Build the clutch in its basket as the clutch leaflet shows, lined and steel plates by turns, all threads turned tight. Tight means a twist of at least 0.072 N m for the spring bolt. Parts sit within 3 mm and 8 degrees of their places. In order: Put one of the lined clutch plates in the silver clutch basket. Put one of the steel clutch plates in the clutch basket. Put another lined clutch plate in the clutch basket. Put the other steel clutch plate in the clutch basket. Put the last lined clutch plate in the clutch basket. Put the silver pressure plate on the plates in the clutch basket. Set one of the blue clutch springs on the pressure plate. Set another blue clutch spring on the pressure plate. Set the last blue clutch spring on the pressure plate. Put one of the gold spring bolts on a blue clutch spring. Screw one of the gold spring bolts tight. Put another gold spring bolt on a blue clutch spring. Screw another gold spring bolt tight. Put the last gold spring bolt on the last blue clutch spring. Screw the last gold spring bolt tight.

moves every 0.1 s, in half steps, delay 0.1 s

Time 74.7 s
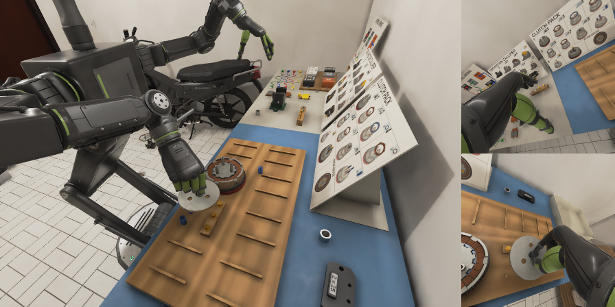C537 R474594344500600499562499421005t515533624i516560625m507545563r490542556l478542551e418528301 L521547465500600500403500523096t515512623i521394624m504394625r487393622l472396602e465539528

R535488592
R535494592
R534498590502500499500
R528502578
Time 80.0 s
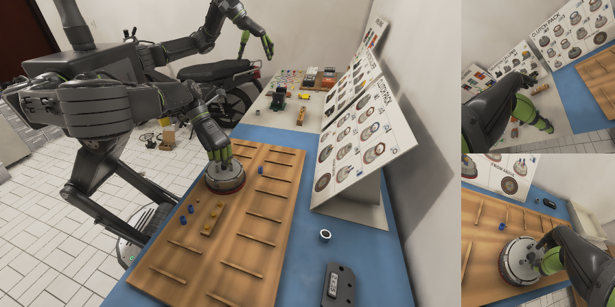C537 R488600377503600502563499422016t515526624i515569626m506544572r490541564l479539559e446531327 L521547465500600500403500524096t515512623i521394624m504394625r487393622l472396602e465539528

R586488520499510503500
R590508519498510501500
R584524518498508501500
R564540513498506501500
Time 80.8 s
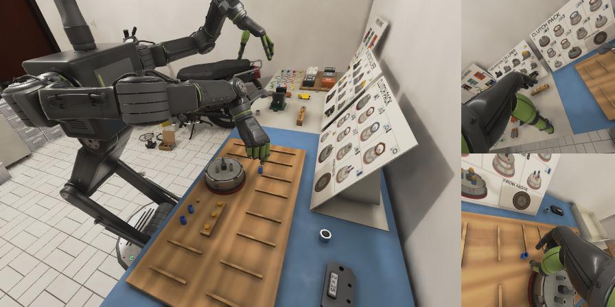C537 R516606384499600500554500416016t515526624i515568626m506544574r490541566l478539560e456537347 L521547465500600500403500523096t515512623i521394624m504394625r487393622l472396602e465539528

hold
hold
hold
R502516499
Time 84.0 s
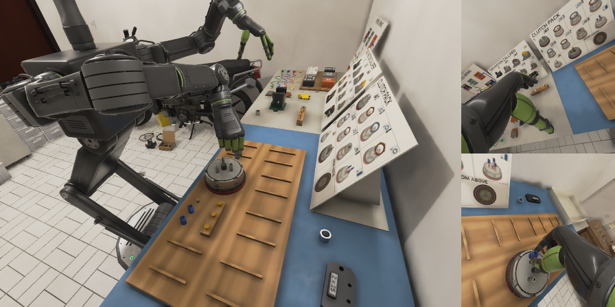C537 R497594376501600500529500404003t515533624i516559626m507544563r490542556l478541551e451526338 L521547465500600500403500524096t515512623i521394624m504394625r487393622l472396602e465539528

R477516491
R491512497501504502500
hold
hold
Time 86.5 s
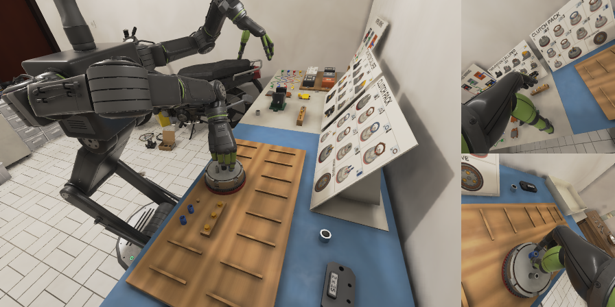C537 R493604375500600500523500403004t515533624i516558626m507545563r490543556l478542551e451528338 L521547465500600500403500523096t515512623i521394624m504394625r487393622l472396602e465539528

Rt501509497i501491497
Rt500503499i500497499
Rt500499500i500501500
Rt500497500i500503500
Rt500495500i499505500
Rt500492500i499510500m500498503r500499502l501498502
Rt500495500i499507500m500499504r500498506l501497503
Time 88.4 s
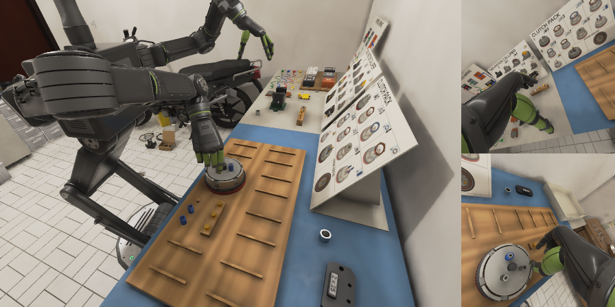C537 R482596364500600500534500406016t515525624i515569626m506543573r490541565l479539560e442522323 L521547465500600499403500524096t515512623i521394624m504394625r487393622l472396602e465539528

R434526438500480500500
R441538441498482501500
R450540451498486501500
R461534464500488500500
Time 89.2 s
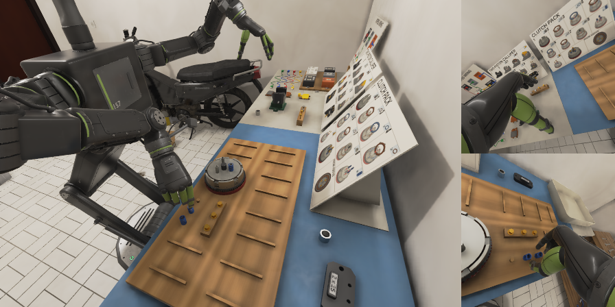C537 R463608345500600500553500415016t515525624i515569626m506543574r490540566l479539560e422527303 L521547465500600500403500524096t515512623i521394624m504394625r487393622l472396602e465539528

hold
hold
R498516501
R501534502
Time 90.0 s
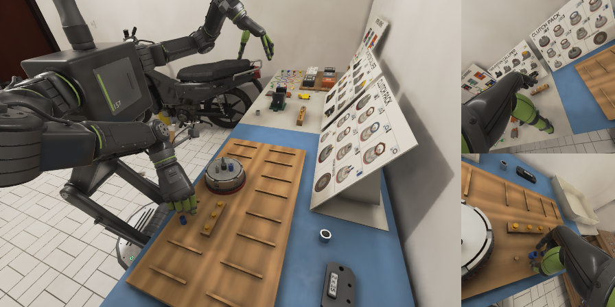C537 R463616345500600500554500416016t515525624i515569626m506543574r490540566l479539560e424532304 L521547465500600500403500523096t515512623i521394624m504394625r487393622l472396602e465539528

hold
hold
Rt500505500i501493500
hold
Rt500505500i501493500
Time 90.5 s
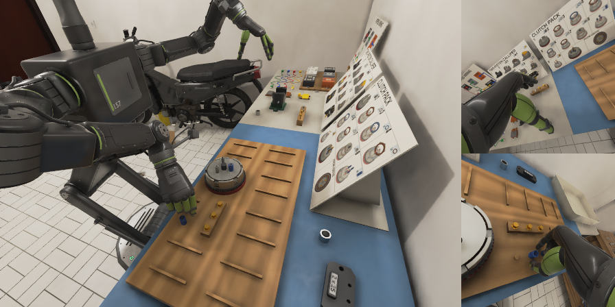C537 R463616345500600500554500416015t515526624i515568626m506543574r490540566l479539560e424532304 L521547465500600500403500523096t515512623i521394624m504394625r487393622l472396602e465539528

Rt500504500i500493500
Rt500504500i500494500
Rt500504500i501493500
Rt500502499i501495498
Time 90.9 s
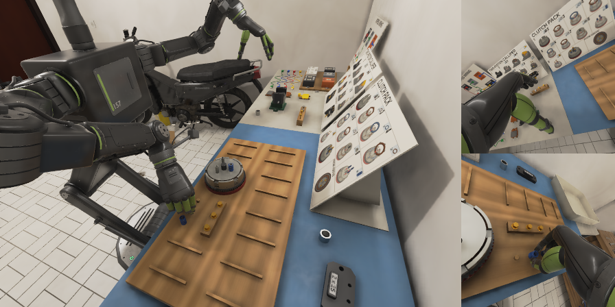C537 R463616345500600500554500416005t515531625i516559626m506543574r490540566l479539560e424532304 L521547465500600500403500523096t515512623i521394624m504394625r487393622l472396602e465539528

Rt500506498i501491497m500500498r500500499l500501499
Rt501510496i502489495m500500497r500500497l501500497
R498492501t501511497m500500497l501500497
R498482501t501511497i502489496m500500497r500500497l501500497
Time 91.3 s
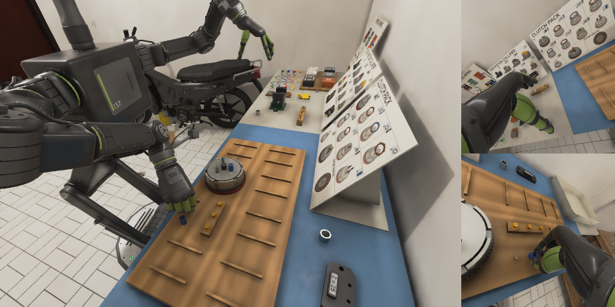C537 R463616345500600500554500416003t515532624i516557626m506543573r490540565l479539558e424532304 L521547465500600500403500523096t515512623i521394624m504394625r487393622l472396602e465539528

R502466506500498500500m500500497r500500497l501500497
R507452514500494500500t501511497i502488496m500500497
R519442535500488500500m500500497r500500497l500500498
R529438553500480500500t501512497m500500497l500500498
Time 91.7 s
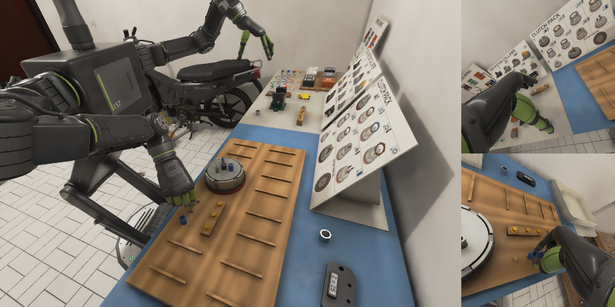C537 R464610346500600500555500417003t515532624i516557625m506543569r490540561l479539555e423529304 L521547465500600500403500524096t515512623i521394624m504394625r487393622l472396602e465539528

R536438560500476500500m500500497r500501497l500501498
R538440564500474500500m500500497e527458537
R540454570500472500500e532464541
R543470575500470500500i501488496m500501498r500501499l500501499e539478544
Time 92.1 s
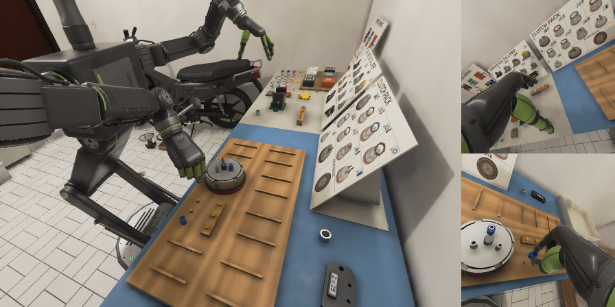C537 R472597359500600500568500427003t515532624i517557626m506544565r490541558l479540552e429520311 L521547465500600500403500523096t515512623i521394624m504394625r487393622l472396602e465539528

R545484578502468499500e542490549
R544494576502468499500
R539502565500472500500t502512497r499501499l500501499
R530504552501478497500
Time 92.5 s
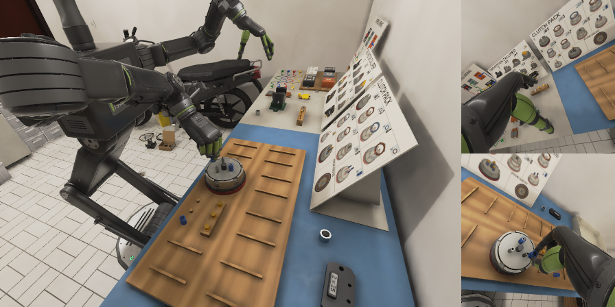C537 R481593375500600500583500445003t515533624i516557626m506545563r490541557l478541551e438517321 L521547465500600500403500523096t515512623i521394624m504394625r487393622l472396602e465539528

R517510532501486497500
R506514513502494499500
R501512502
hold
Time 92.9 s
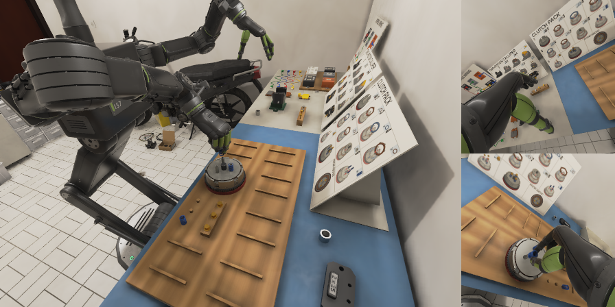C537 R486596384500600500589500455003t516533624i516557626m506545563r490542556l478542551e442519326 L521547465500600500403500523096t515512623i521394624m504394625r487393622l472396602e465539528

hold
hold
R498498497
R497500495
R497502495
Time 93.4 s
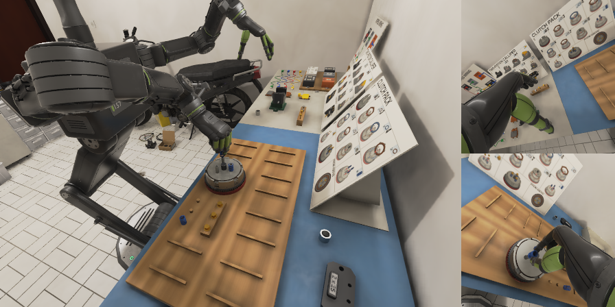C537 R486597383500600500589500455003t516533624i516557626m506545563r490542556l478542551e443520326 L521547465500600500403500524096t515512623i521394624m504394625r487393622l472396602e465539528

R498502497
R499502498
R497504499
R497506499
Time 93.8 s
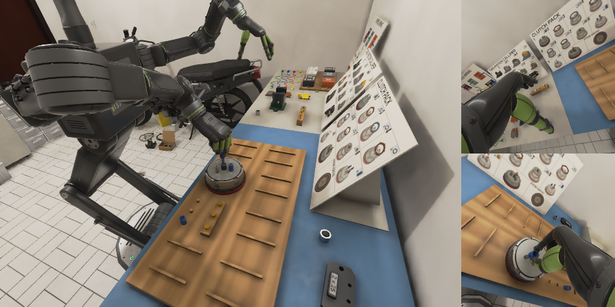C537 R486598383500600500589500455003t516533624i516557626m506545563r490542556l478542551e442520326 L521547465500600500403500523096t515512623i521394624m504394625r487393622l472396602e465539528

R496506498
R496504498
Rt500511496r500501500
hold
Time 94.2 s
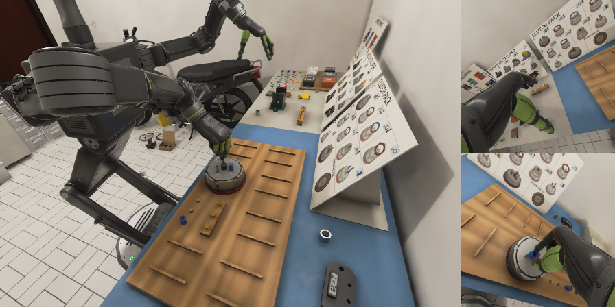C537 R486599383500600500589500455003t516533624i516557626m506545563r490542556l478542551e443521326 L521547465500600500403500523096t515512623i521394624m504394625r487393622l472396602e465539528

hold
R497508499
R497518499
R497520499
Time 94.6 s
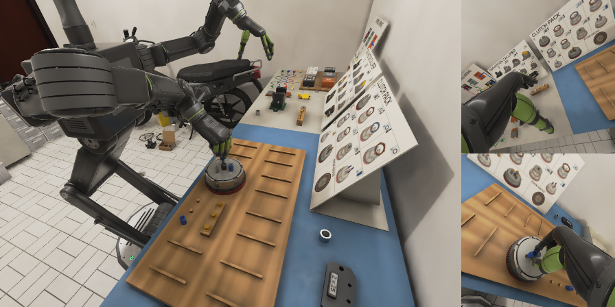C537 R486600383500600500589500455003t516533624i516557626m506545563r490543556l478542551e443521326 L521547465500600500403500524096t515512623i521394624m504394625r487393622l472396602e465539528

R497516499
R496512498
R496506498
R497502499
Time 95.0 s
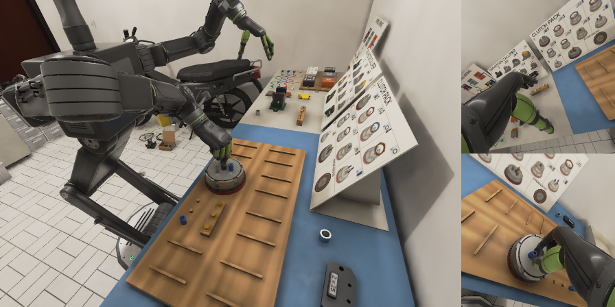C537 R486604383500600500589500455003t516533624i516558626m506545563r490543556l478542551e444524326 L521547465500600500403500523096t515512623i521394624m504394625r487393622l472396602e465539528

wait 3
Rt500505499i501493498
Rt500499500i500499500
Rt500498500i500502500
Rt500496500i500504500
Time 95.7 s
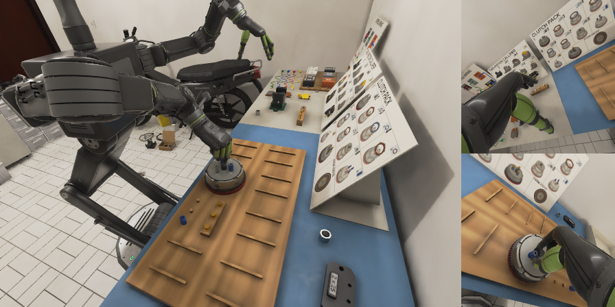C537 R486604383500600500589500455004t516532624i516558626m506545563r490543556l478542551e444524326 L521547465500600500403500523096t515512623i521394624m504394625r487393622l472396602e465539528

Rt500491500i499511499m500500502r500499502l500499501
Rt500494500i499511499m500499505r500500504l501498505
Rt500497500i500506499m500499504r500499503l500499504
Ri500501500m500499507r500497504l501498504
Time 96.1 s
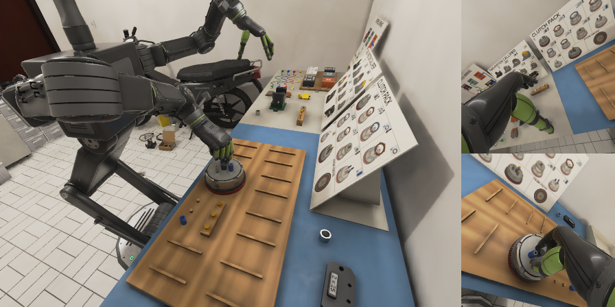C537 R486604383500600500589500455016t515525624i515568625m506544565r490542558l478541552e444524326 L521547465500600500403500523096t515512623i521394624m504394625r487393622l472396602e465539528

R498490497i500499500r500498504l501499504
R498474497i500499500m500500505r500498504l501499504
R490462485500504500500r500500502
R477462465500512500500i500499500r500500502
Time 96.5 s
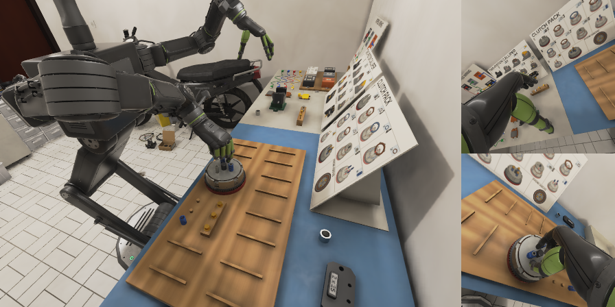C537 R486602383500600500589500455016t515525624i515569625m507543572r490540563l479539558e443523326 L521547465500600500403500523096t515512623i521394624m504394625r487393622l472396602e465539528

R464474442500518500500l500500501
R455488426500524500500
R451498417500526500500e451496449
R450504415500528500500r500500501
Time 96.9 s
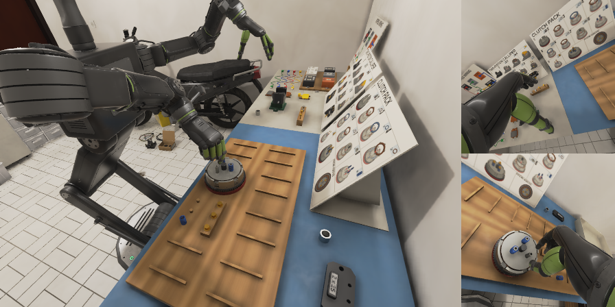C537 R480596372500600500583500444016t515525624i515569625m507543574r490540565l479539560e436520318 L521547465500600499403500524096t515512623i521394624m504394625r487393622l472396602e465539528

R451510417500526500500
R453520419498526501500
R452526421498526501500
R453530423500526500500
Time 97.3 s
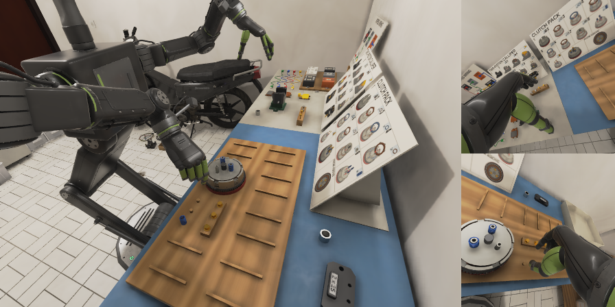C537 R470599354501600500570500429016t515525624i515569625m507543574r490540566l479539560e424522306 L521547465500600500403500524096t515512623i521394624m504394625r487393622l472396602e465539528

R458530430500524500500
R465528441500518500500
R475524459498514501500e464534476
R483520475498508501500
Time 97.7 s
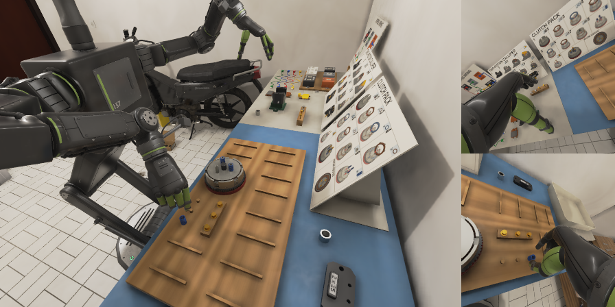C537 R461605339501600500557500418016t515525624i515569625m507543574r490540566l479539560e412528298 L521547465500600500403500524096t515512623i521394624m504394625r487393622l472396602e465539528

R492512488500504500500
hold
R498500501
hold
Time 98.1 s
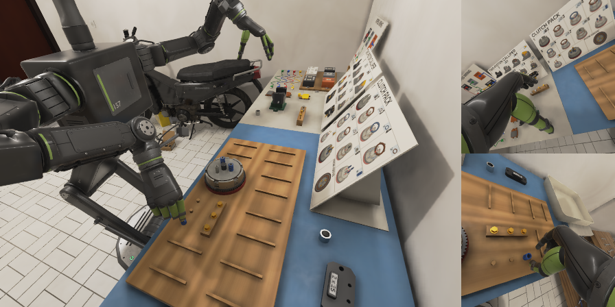C537 R459609335500600500553500416016t515525624i515569625m507543574r490540566l479539560e409532296 L521547465500600500403500523096t515512623i521394624m504394625r487393622l472396602e465539528

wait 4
R498498501
hold
hold
R500518500
R500534500
R500536500
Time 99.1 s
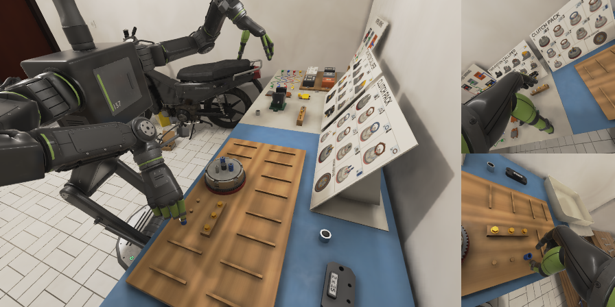C537 R459610336500600500554500416016t515525624i515569625m507543574r490540566l479539560e410533296 L521547465500600500403500524096t515512623i521394624m504394625r487393622l472396602e465539528

R500528500
R498514501
hold
hold
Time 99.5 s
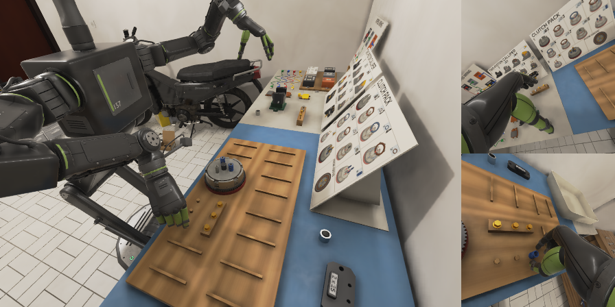C537 R460616336500600500553500416016t515525624i515569625m507543574r490540566l479539560e412536297 L521547465500600500403500523096t515512623i521394624m504394625r487393622l472396602e465539528

Rt500504500i500495500
hold
Rt500504500i500495500
Rt499503500i500495500
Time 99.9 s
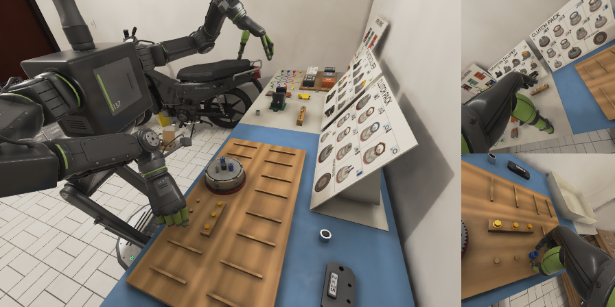C537 R459616336500600500554500416012t515528624i515565625m507543574r490540566l479539560e412536297 L521547465500600500403500524096t515512623i521394624m504394625r487393622l472396602e465539528

Rt499503500i500495500
Rt500503500i501495500m500500501
Rt500503500i501495500
Rt500501500i500499500
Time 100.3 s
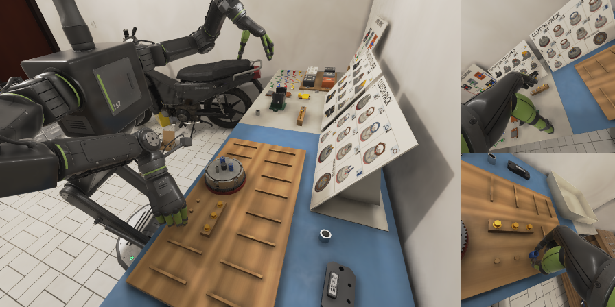C537 R460616336500600500554500416006t515531624i516560626m507543574r490540566l479539560e412536296 L521547465500600500403500523096t515512623i521394624m504394625r487393622l472396602e465539528

Rt500503499i500495498m500500499r500501499
Rt501508498i501491497m500500497r500500497l501500498
R499494498
R500488500t501509498m500500497r500500497l501500497
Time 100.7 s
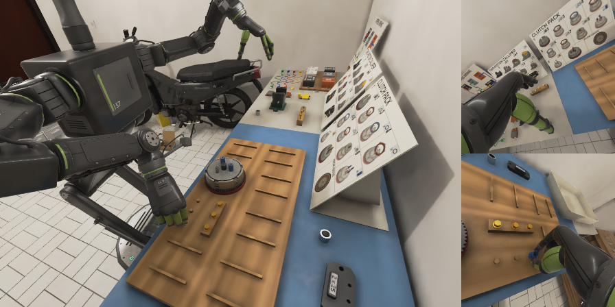C537 R460616336500600500554500416004t515532624i516558625m507543573r490540565l479539559e412536296 L521547465500600500403500523096t515512623i521394624m504394625r487393622l472396602e465539528

R502474506m500500497r500500497
R506458516i502492497m500500497r500500497l501500497
R519448535i502491497m500500497r500500497
R536444560t501509497m500500497r500500497l500500498e566462540
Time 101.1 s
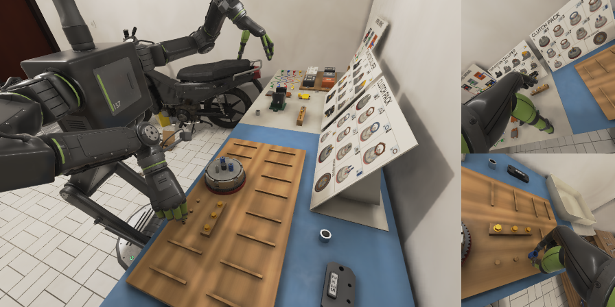C537 R460611337500600500554500416003t515532624i516558625m507543569r490540561l479539556e412533297 L521547465500600500403500524096t515512623i521394624m504394625r487393622l472396602e465539528

R545444578i501491497m500500497r500501497l500500498
R549444583m500500497l500501498
R549452583t501510497i501489496m500500497
R549458583t501511497m500501498r500501499l500501499
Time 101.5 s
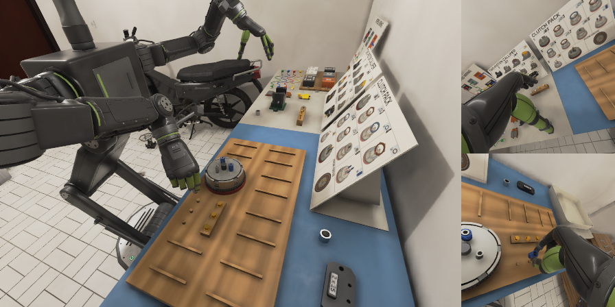C537 R470600352500600500554500416003t515533624i516558625m507544566r490540558l479539553e427526307 L521547465500600500403500523096t515512623i521394624m504394625r487393622l472396602e465538528

R545472578m500501498l500501499
R539488568r500501499
R528504549
R515514526
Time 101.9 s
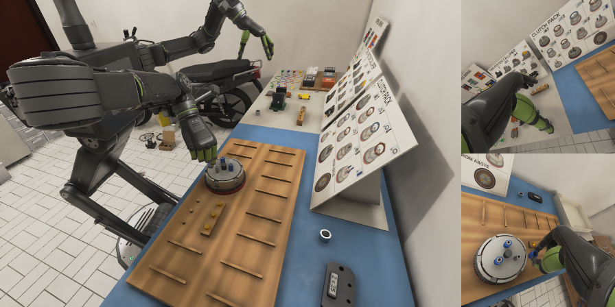C537 R480594369500600500554500416003t515533624i516557625m507545563r490541557l479541552e441523322 L521547465500600500403500523096t515512623i521394624m504394625r487393622l472396602e465538528

R505514511r499501499l500501499
hold
hold
hold
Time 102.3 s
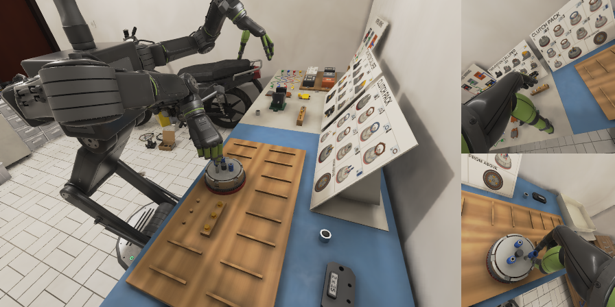C537 R482597373500600500554500416003t515533624i516557625m507545563r490542556l478541551e444525326 L521547465500600500403500524096t515512623i521394624m504394625r487393622l472396602e465538528

hold
hold
R498500497
hold
hold
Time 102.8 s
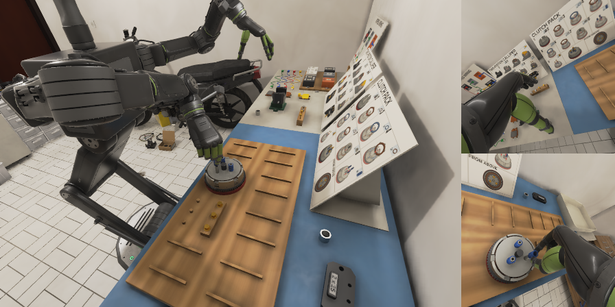C537 R482597373500600500554500416003t515533624i516557625m507545563r490542556l478542551e444525326 L521547465500600500403500523096t515512623i521394624m504394625r487393622l472396602e465538528

hold
R496498498
R496500498
R496502498
R496504498
R498504497
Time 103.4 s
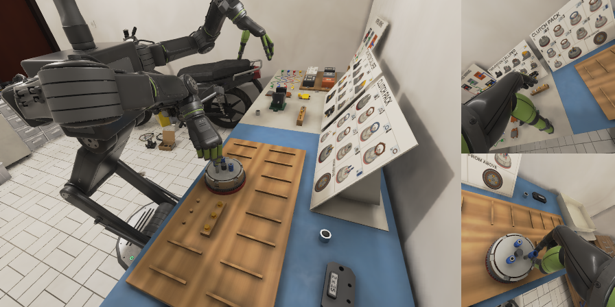C537 R482597373500600500554500416003t515533624i516557625m507545563r490542556l478542551e444525325 L521547465500600500403500523096t515512623i521394624m504394625r487393622l472396602e465538528

R499504498
R497506499
R497508499
hold
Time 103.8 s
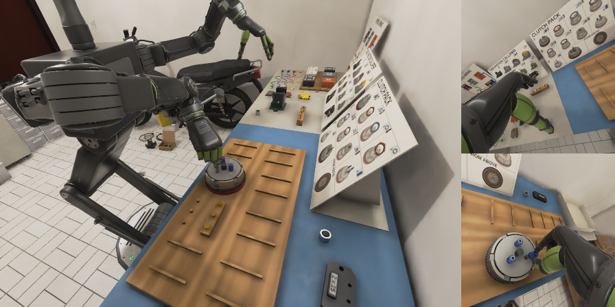C537 R481599372500600500554500416003t515533624i516557625m507545563r490542556l478542551e444526325 L521547465500600500403500523096t515512623i521394624m504394625r487393622l472396602e465538528

hold
hold
R497508499
R497516499
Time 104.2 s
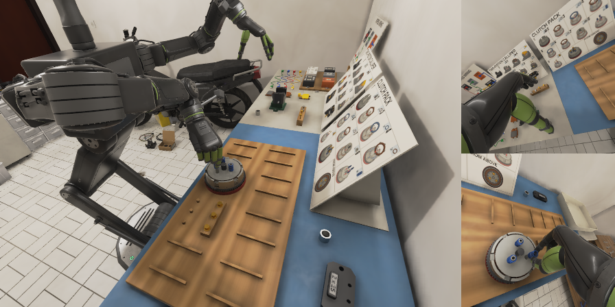C537 R482599372500600500554500416003t515533624i516557625m507545563r490542556l478542551e444526325 L521547465500600500403500523096t515512623i521394624m504394625r487393622l472396602e465538528

R497520499
R497516499
R497512499
R498506497
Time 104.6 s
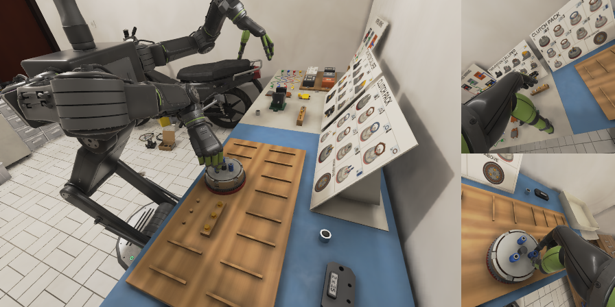C537 R482604373500600500554500416003t515533624i516557625m507545563r490542556l478542551e445529326 L521547465500600500403500523096t515512623i521394624m504394625r487393622l472396602e465538528

R498502497
hold
hold
R497498499t501505499i501495499
Rt500501500i500499500
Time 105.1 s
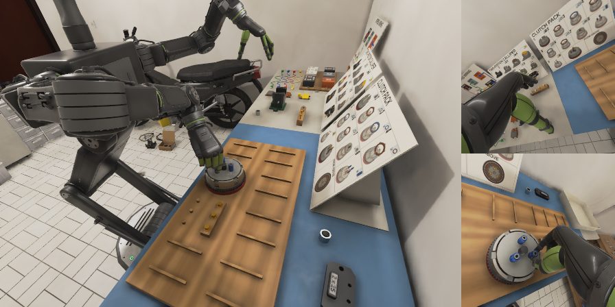C537 R482604373500600500554500416003t515533624i516557625m507545563r490542556l478542551e445529326 L521547465500600500403500524096t515512623i521394624m504394625r487393622l472396602e465538528

Rt500498500i500502500
Rt500496500i500504500
Rt500492500i499509500m500500502r500499502l500499501
Ri499509500m500497504r500498506l501497503
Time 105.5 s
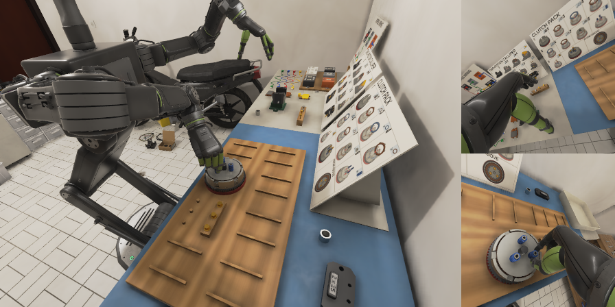C537 R481604373500600500554500416009t515529624i516561626m507545563r490542556l478542551e445529326 L521547465500600500403500523096t515512623i521394624m504394625r487393622l472396602e465538528

Rt500497500i499505500m500499507r500499505l501498505
Rm500500504
R499492498m500500503r500500502l500500502
R497482499m499500502r500500502l500500502e498484504
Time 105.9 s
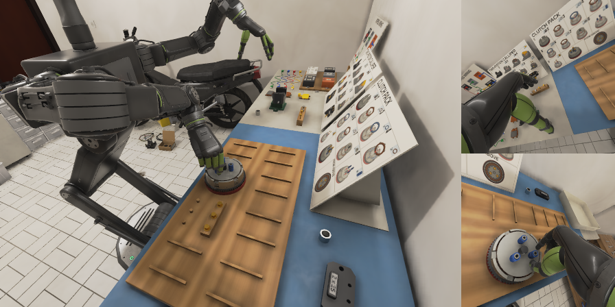C537 R481604373500600500554500416016t515525624i515568626m507543569r490541561l479539556e445529326 L521547465500600500403500524096t515512623i521394624m504394625r487393622l472396602e465538528

R496466498r500500502
R497452499m500500502r500500502l501500502
R497456499m500500502r500500502 L496496498
R497478499m500500502r500500502l500500502
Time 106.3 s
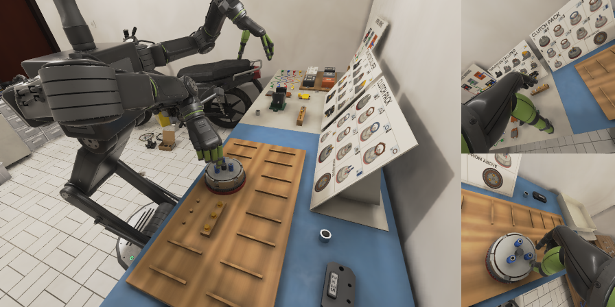C537 R481597373500600500554500416016t515525624i515568626m506543571r490541564l479539558e444525326 L521547465500600500403500523096t515512623i521394624m504394625r487393622l472396602e465539528

Rm500500502
Rm500501502l500500501
hold
Rt500499500i500502500m500501501
Rt500492502i500511502m499501512
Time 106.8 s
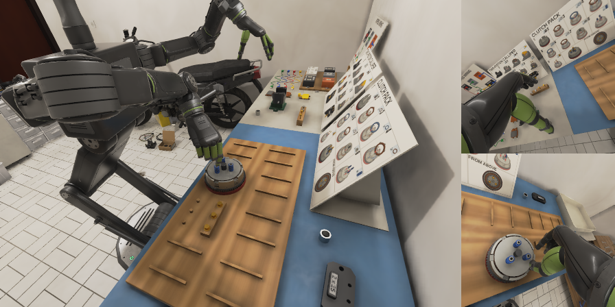C537 R481595373500600500554500416016t515525624i515568626m506543574r490541566l478539559e443523326 L521547465500600500403500523096t515512623i521394624m504394625r487393622l472396602e465539528

Rt500478502i504524502m498512533
Rt500469500i504527500m498541547
Rt500473497i507524496m500554537
Ri506514497m502547516
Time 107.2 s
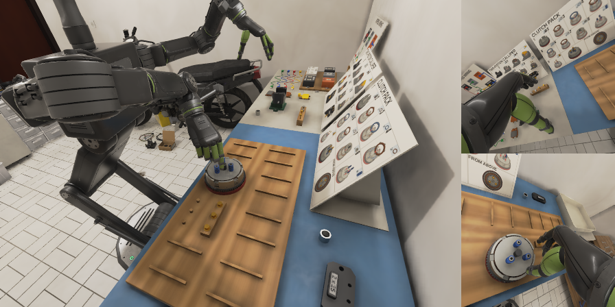C537 R481595373500600500554500416055t515504626i518592628m504557610r490541566l478539559e444523326 L521547465500600500403500524096t515512623i521394624m504394625r487393622l472396602e465539528

Rt500493498m502527501
Rm501511499
hold
hold
